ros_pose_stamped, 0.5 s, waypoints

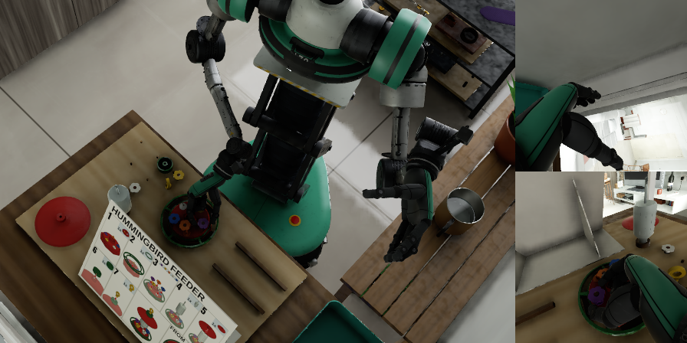R 470 -57 72, 62 41 -67, 57 -82 2, 21, tips 15 22 124, 15 72 125, 7 44 68, -10 40 61, -22 40 54. L 530 322 673, 83 -55 10, -55 -78 31, 96, tips 15 12 123, 21 -106 124, 4 -106 125, -13 -107 122, -28 -104 102. Base. Camera 1011 224 1628, -43 -13 -89, -47 88 10
right_pose: {position: {x: 0.4695, y: -0.0574, z: 0.0718}, orientation: {x: -0.871, y: -0.275, z: -0.391, w: 0.111}}
right_gripper: {position: 0.0212}
right_thumb: {thumb_x: 0.0149, thumb_y: 0.0216, thumb_z: 0.1242}
right_index: {index_x: 0.0154, index_y: 0.0716, index_z: 0.1253}
right_middle: {middle_x: 0.0067, middle_y: 0.0440, middle_z: 0.0679}
right_ring: {ring_x: -0.0096, ring_y: 0.0401, ring_z: 0.0610}
right_little: {little_x: -0.0221, little_y: 0.0403, little_z: 0.0539}
left_pose: {position: {x: 0.5297, y: 0.3224, z: 0.6732}, orientation: {x: 0.663, y: -0.090, z: 0.670, w: 0.322}}
left_gripper: {position: 0.0960}
left_thumb: {thumb_x: 0.0150, thumb_y: 0.0120, thumb_z: 0.1231}
left_index: {index_x: 0.0211, index_y: -0.1056, index_z: 0.1242}
left_middle: {middle_x: 0.0040, middle_y: -0.1062, middle_z: 0.1253}
left_ring: {ring_x: -0.0126, ring_y: -0.1069, ring_z: 0.1215}
left_little: {little_x: -0.0281, little_y: -0.1044, little_z: 0.1022}
base: {forward: 0.0000, left: 0.0000, turn_left: 0.000}

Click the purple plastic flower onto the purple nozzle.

right_pose: {position: {x: 0.4575, y: -0.0413, z: 0.0843}, orientation: {x: -0.862, y: -0.300, z: -0.374, w: 0.166}}
right_gripper: {position: 0.0220}
right_thumb: {thumb_x: 0.0150, thumb_y: 0.0212, thumb_z: 0.1242}
right_index: {index_x: 0.0154, index_y: 0.0724, index_z: 0.1253}
right_middle: {middle_x: 0.0065, middle_y: 0.0437, middle_z: 0.0746}
right_ring: {ring_x: -0.0097, ring_y: 0.0401, ring_z: 0.0642}
right_little: {little_x: -0.0208, little_y: 0.0389, little_z: 0.0590}
left_pose: {position: {x: 0.5297, y: 0.3223, z: 0.6732}, orientation: {x: 0.663, y: -0.090, z: 0.670, w: 0.321}}
base: {forward: -0.0002, left: -0.0001, turn_left: 0.001}
